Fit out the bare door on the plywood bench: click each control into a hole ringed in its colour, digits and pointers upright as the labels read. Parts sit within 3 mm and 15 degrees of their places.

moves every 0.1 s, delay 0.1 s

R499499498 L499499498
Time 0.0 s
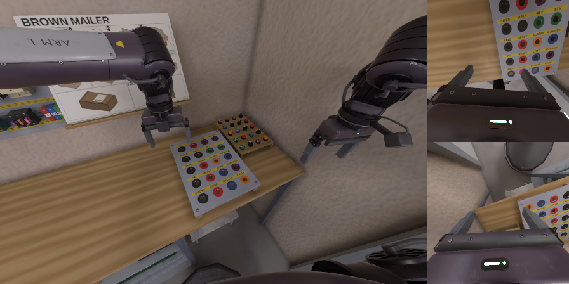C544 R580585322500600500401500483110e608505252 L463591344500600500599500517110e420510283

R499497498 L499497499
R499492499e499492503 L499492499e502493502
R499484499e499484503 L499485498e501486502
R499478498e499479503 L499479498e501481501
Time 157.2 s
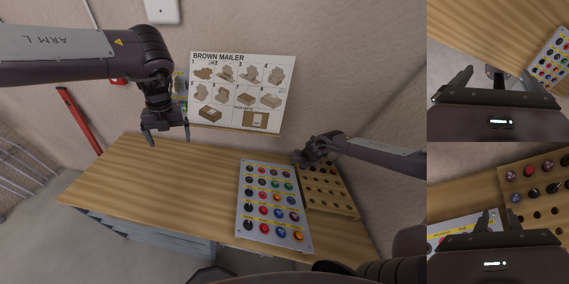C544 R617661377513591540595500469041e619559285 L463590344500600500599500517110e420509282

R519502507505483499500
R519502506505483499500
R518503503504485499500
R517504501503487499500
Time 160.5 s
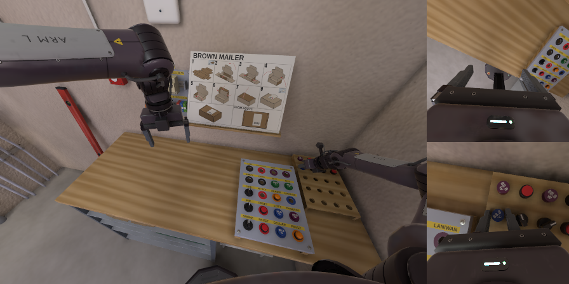C544 R631673380497587550600500506029e617565287 L463590344500600500599500517110e420509282

hold
hold
R499490498
R499480498
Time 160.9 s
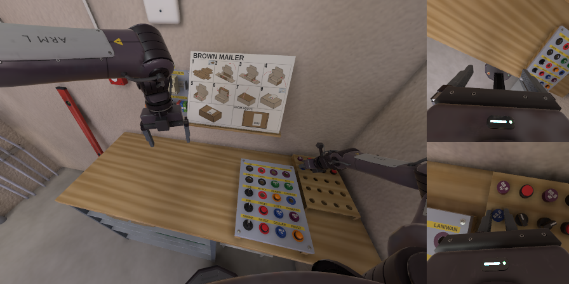C544 R631673380497587549600500506026e617565287 L463590344500600500599500517110e420509282

R499470499
R498466498500501500500
R492471494500505500500
R484480490500509500500
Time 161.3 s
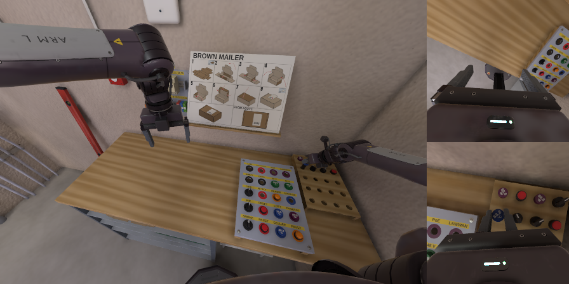C544 R630661380498587550600500504026e620561281 L463590344500600500599500517110e420509282

R480487486500513500500
R479490482500516500500
R479492479500517500500
R480494477500517500500
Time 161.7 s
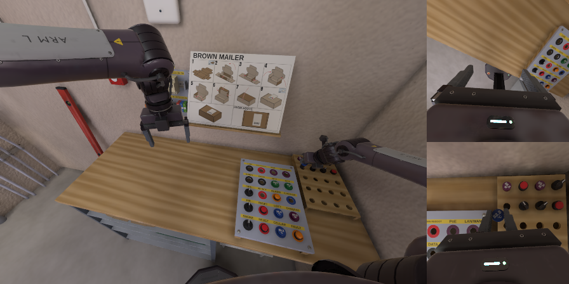C544 R621655372510587549598500479026e624559272 L463590344500600500599500517110e420510282

R481496476500516500500
R480496475500516500500
R480497472500517500500
R479497470500517500500
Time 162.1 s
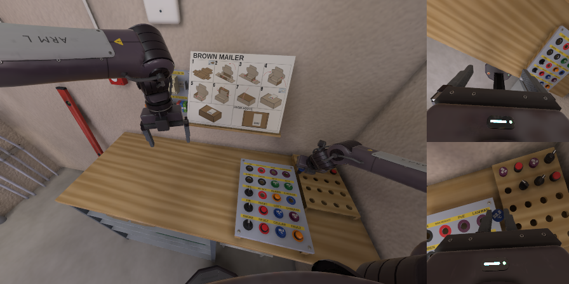C544 R612654362522586545589500455026e626559269 L463590344500600500599500517110e420510282

R478498467500517500500
R477500463500517500500
R476501459499516500500
R476503458499515500500
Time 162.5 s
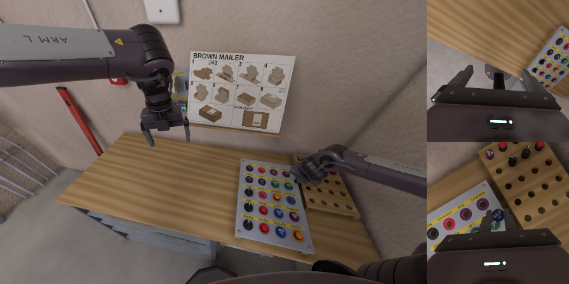C544 R602654346533587538575500434026e626559269 L463590344500600500599500517110e420510282

R479505461500512500500
R482507467500508500500
R487508476499505500500
R492507484499503500500
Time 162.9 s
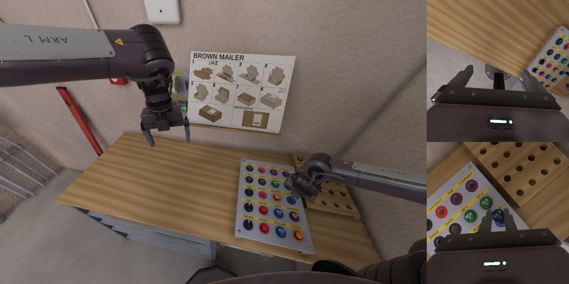C544 R595657332538587533566500425026e624560273 L463590344500600500599500517110e420510282

R496506491500502500500
R498504496
hold
hold
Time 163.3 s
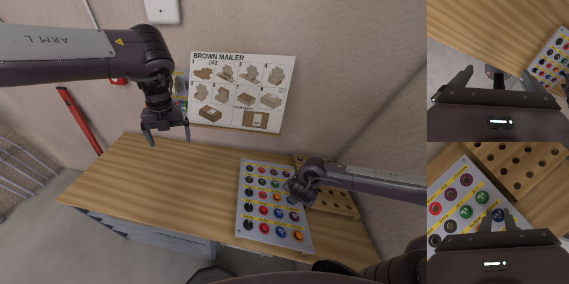C544 R594659330538587532565500424026e624560274 L463590344500600500599500517110e420510282

hold
hold
hold
R499499499
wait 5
R499503499
R499507499
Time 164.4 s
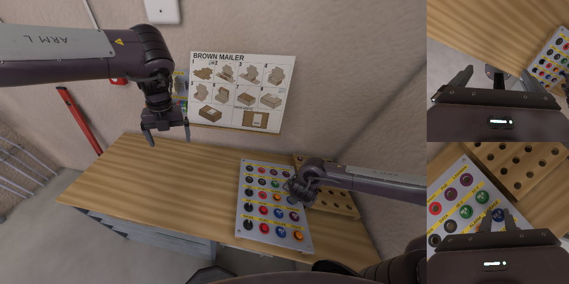C544 R594660330538587532565500424026e624561275 L463590344500600500599500517110e420510282

R499509499
R499510499
R499512499e496501509
R499513498e496501509
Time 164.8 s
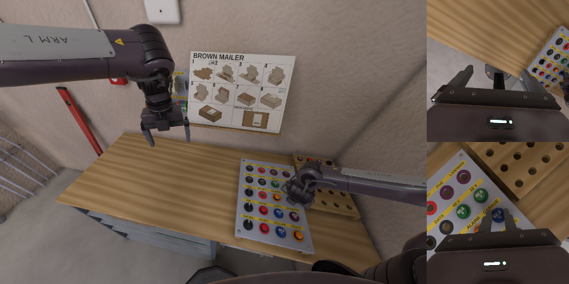C544 R594665330538587532565500424026e623561277 L463590344500600500599500517110e420510282

R499513499e496502509
R499514499
R499511499
R499513498
